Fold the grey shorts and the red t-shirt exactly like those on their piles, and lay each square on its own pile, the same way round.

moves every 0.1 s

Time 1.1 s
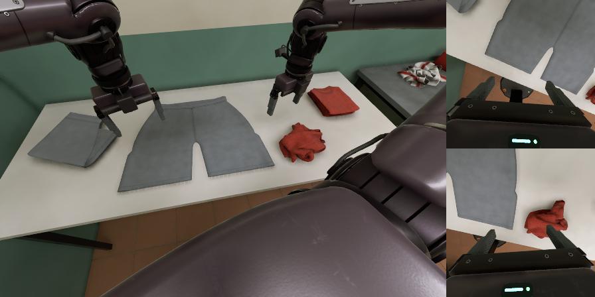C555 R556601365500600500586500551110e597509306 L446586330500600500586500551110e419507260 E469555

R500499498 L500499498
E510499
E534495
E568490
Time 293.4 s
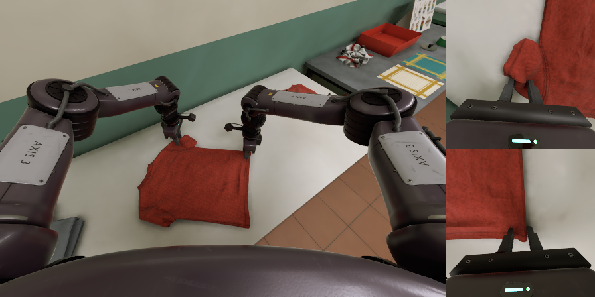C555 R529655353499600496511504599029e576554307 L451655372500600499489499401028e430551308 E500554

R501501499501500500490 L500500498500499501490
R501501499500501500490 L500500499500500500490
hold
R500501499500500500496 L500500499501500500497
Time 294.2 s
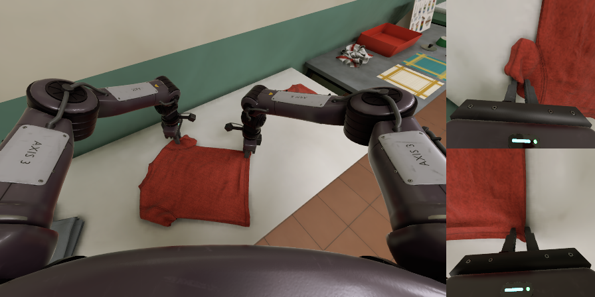C555 R529655353499600496511504599016e576554307 L451655372500600499490499401015e430551308 E500554

hold
hold
hold
R501501500500500500493 L500500499500500500493
R501501500500500500493 L500500499500500500493
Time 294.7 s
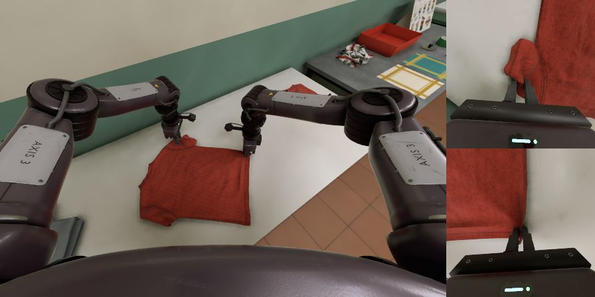C555 R529655353499600496511504599006e576554307 L451655372500600499490499401015e430551308 E500554

R501501499500500500495 L500500498500500500493
hold
L500500499500500500494
L500500499
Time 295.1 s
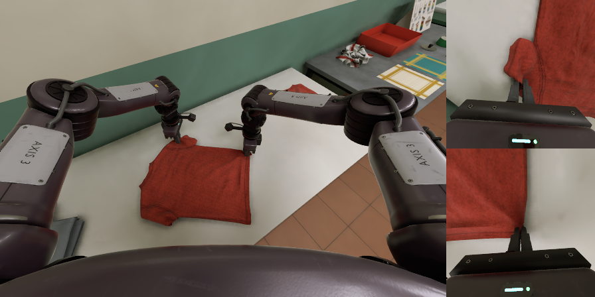C555 R529655353499600496511504599003e576554307 L451655372500600499489499401006e430551308 E500554

hold
hold
hold
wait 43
R500499498501500500500 L500496498501500500500
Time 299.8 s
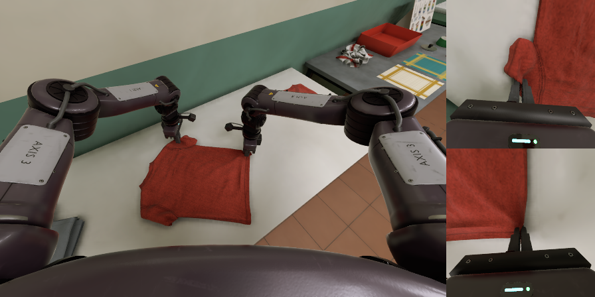C555 R529655353499600496511504599003e576554307 L451655372500600499489499401005e430551308 E500554

R501497498502500499500 L499491496
R501495497 L499488494501499500495
R500493496502499500500 L499486493502499500500
R500492496503499500500 L499485492
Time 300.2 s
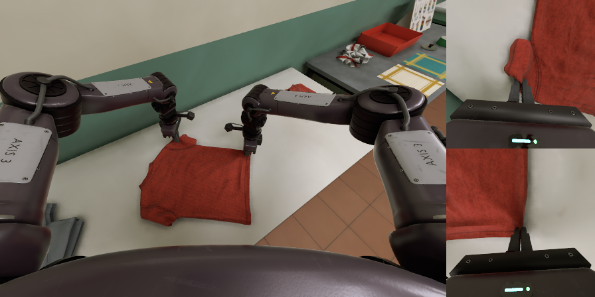C555 R529653352500600499510501599003e578553306 L450650370500600502490502400004e425547306 E500554

R500491495503499500500 L499485490501500500500
R501491495503499500500 L499485489501499500500
R501492494503499499500 L499484488502499500500
R501492493505500499500 L498484486505500499500
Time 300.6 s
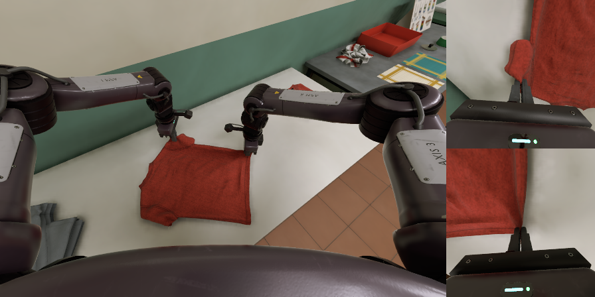C555 R529650350501600504509496599003e582551306 L450643365500600504491504401003e417542304 E500554

R500492492507500499500 L498485482507500499500
R499491490509500499500e509494497 L498484479508499499500
R499491489510500499500e511494496 L499484477509500499500
R500493489510500500500e510494496 L499487476510500499500
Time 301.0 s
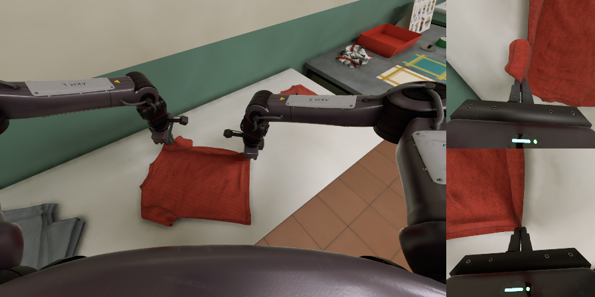C555 R529647347502598518509482598003e587549304 L449638357502598518491518402003e404538296 E500554

R500496488510500500500e509498496 L498492476510500499500
R500498489511500499500 L498498476511500499500e477502480
R499501489511500498500 L498503477512500499500e480502481
R499502489512500499500 L499506478512500499500e481506481
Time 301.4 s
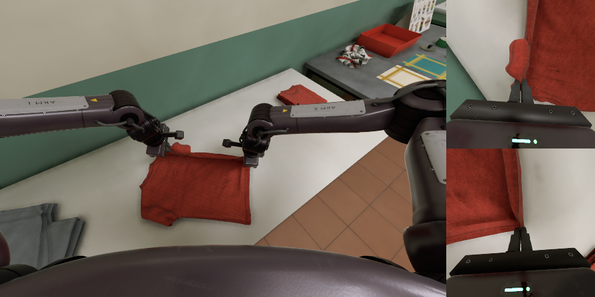C555 R528647342504594534509466594003e590547303 L448638347503594534492534406003e392537286 E500554

R500504488512499499500 L499510477512500499500
R500503489512500499500 L500510479512500499500
R500504490511500499500 L499512481511500499500e483521479
R500504492510500499500 L499511483510500499500e483523478
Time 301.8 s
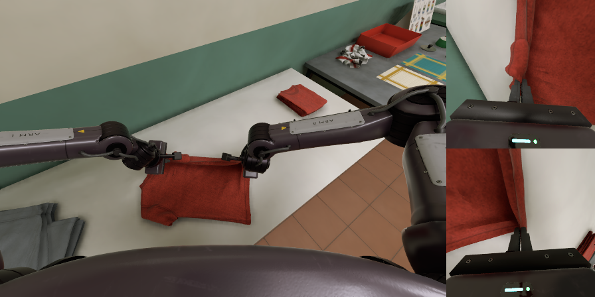C555 R528648338505587549508450587003e591550303 L447643338504587549493550413003e384544277 E500554

R499504493509500499500 L499511485509500499500e486520479
R500505494508500499500 L500511487508500499500e491515483
R500506494507500500500 L500512488507501500500e493513486
R501506495506500500500 L500512490506501500500e495514487
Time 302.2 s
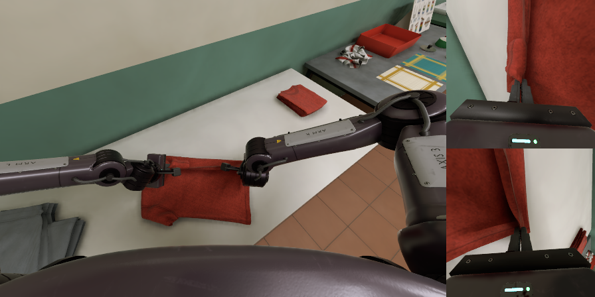C554 R528651336505581559507441580003e589553304 L447648333505581559492559419003e379551269 E500554

R501505495506500500500 L500511491506500499500e495515486
R500504496505500500500 L500509493505500499500e497512490
R500503497504500499500 L500508494504500500500e499508496
L500504496503500500500e500505498
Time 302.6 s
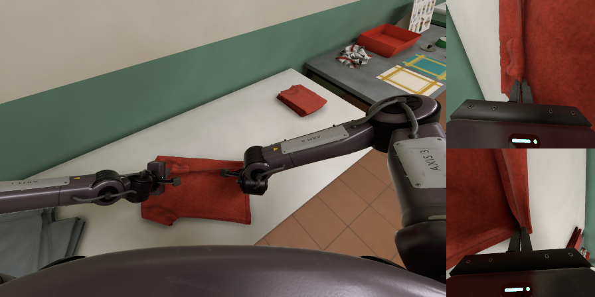C554 R528653335506577564507436576003e587556304 L447652331505577564493564423003e378556264 E500554

R501501499501500500500 L501501498
hold
hold
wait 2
L502499499
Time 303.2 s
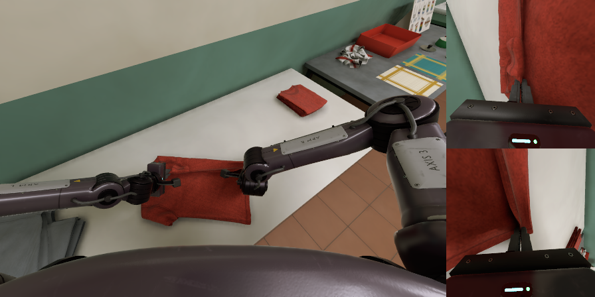C554 R528653335506576564507436576003e587556304 L447652330506576564493564424003e378557264 E500554

L502498500
R501499499 L502498499
hold
hold
hold
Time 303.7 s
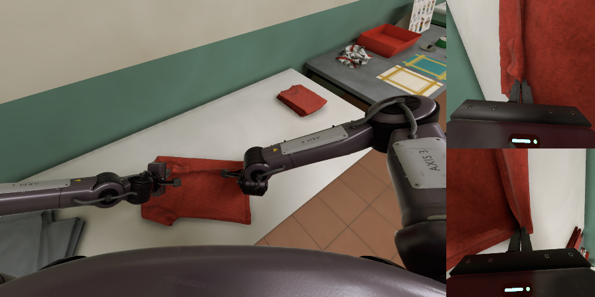C554 R528653335506576564507436576003e587556304 L447652330506576564493564424003e378557264 E500554

R501498499500500500510 L500499499500500500510
R501498499499500500511 L500499499499500500511
R501498498 L500498499
R501497498499500501518 L500498499499500500518
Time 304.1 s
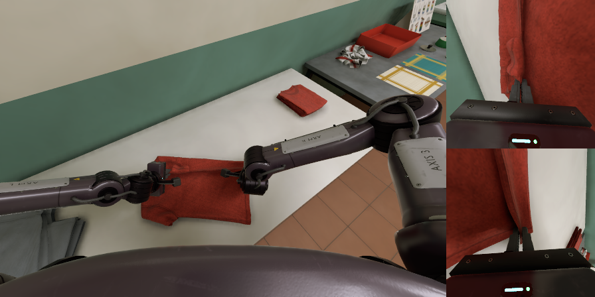C554 R528653335506577563507436577007e587556304 L447652330506577563493563423003e378557264 E500554

R500498498498500501500 L500498499498500500500
R500498499 L500498498498500501519
R500499499498500500500 L500499498498500501500
R500499499498500500500 L501499499498500500500
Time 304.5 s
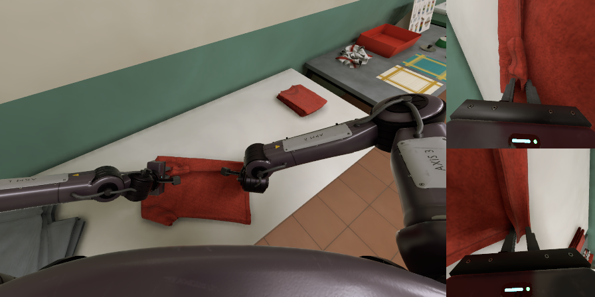C554 R528652334506579561507439579021e588555304 L447652330505579561493561421022e378556264 E500554

R501499499497500500500 L501499500497500500500
R501499499495500501500 L501500499495500500500
R501500498492500501500 L501501497492500501500
R501501496490500501500 L501500495490500501500
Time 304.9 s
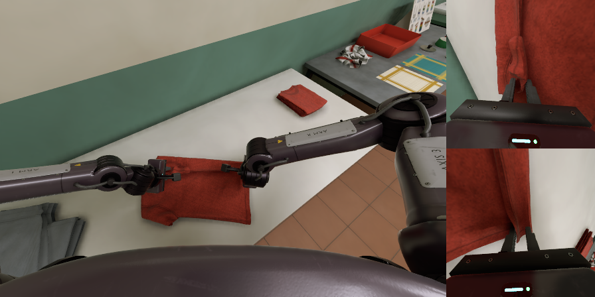C554 R528652334505585553508447584021e589554303 L447652330505585553492553416022e379555266 E500554

R500501494488500501500 L500501493489500501500
R500502492488500501500 L499502491488500502500
R500501491488500501500 L500501489488500502500
R500501490488500501500 L500501489488500501500
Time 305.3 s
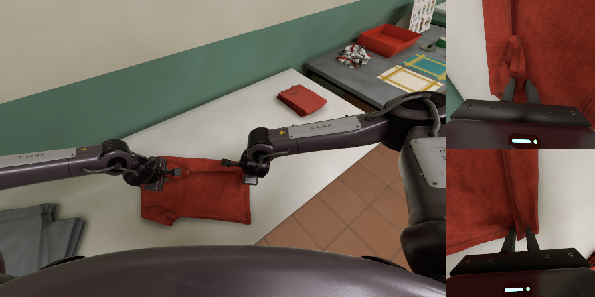C555 R528653331504593536508463593021e591553302 L446653326503593537492537408022e381554271 E500554

R500501490489500501500 L499501489488500501500
R500501490490500501500 L499500489489500501500
R499500490492500501500 L500500488492500501500
R499500490495500501500 L501499487495500501500
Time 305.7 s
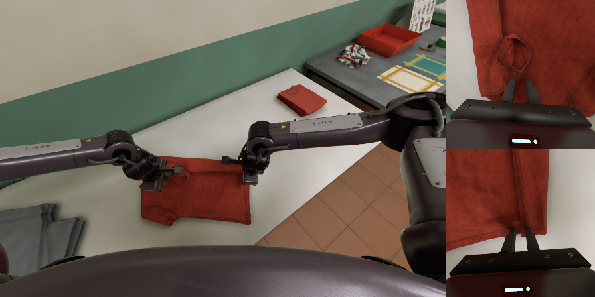C555 R527653327502597524509476597021e592553302 L446653322502597524491524403022e383554275 E500554

R499499489496500501500 L502499486496500501500
R499499488496500500500 L501499486496500501500
R499500489496500500500 L500500488496500500500
R500500490496500500503 L499500489496500500500e501497502
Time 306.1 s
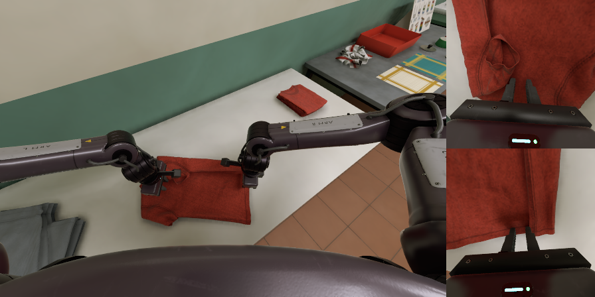C555 R526654322502598517509483598021e592553302 L446653316502598517491517402022e383554275 E500554

R502498491496500501500 L498499491496500500500
R504496493497500501505 L497496494497500500504
R506492493 L495492496
R508487494500500500507 L495486497500500501506
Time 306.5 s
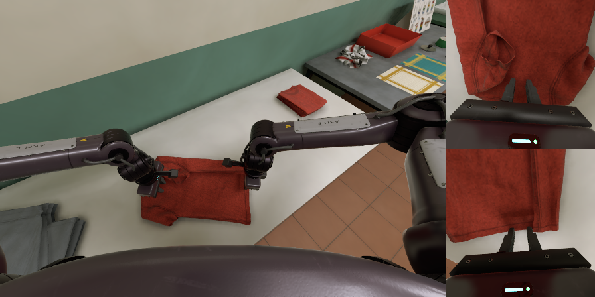C555 R528652320501599514509486599026e594553301 L444652314501599514491514401022e382552274 E500554

R509481494e509487496 L494481497
R510476495 L494477497500500500500
R512473496 L493473499
R513473497e510481493 L494474500
